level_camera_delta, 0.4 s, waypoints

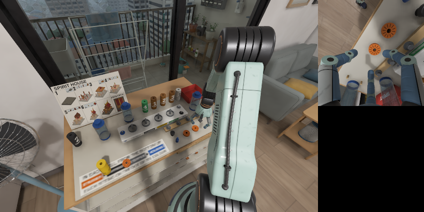R 259 654 508, 1 100 0, -55 0 83, 67, tips 0 -44 147, 35 20 147, -35 20 147. Base. Camera 749, 0 71 70, 100 0 0

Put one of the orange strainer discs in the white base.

R490542507500515501491t500505501i499500500m501500500
